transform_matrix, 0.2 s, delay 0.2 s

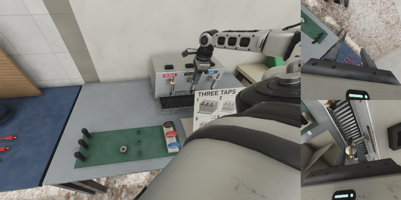R 326 -581 950, 0 0 -100, 68 -73 0, 31. L 320 330 1159, 1 0 -100, 0 100 0, 61. Base. Head -42 47. Camera 99 -52 1344, 51 -45 -73, -66 -75 0
right matrix: 0.731 0.683 -0.002 0.326 0.683 -0.731 0.002 -0.581 0.000 -0.003 -1.000 0.950; gripper: 0.031
left matrix: -1.000 0.003 0.006 0.320 0.003 1.000 -0.002 0.330 -0.006 -0.002 -1.000 1.159; gripper: 0.061
base: 0.000 0.000 0.000
head: -0.726 0.821

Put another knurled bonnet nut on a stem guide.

right matrix: 0.998 0.064 -0.001 0.327 0.064 -0.998 0.003 -0.581 0.000 -0.003 -1.000 0.948; gripper: 0.000
left matrix: -1.000 0.003 0.006 0.320 0.003 1.000 -0.001 0.329 -0.006 -0.001 -1.000 1.159
head: -0.723 0.821
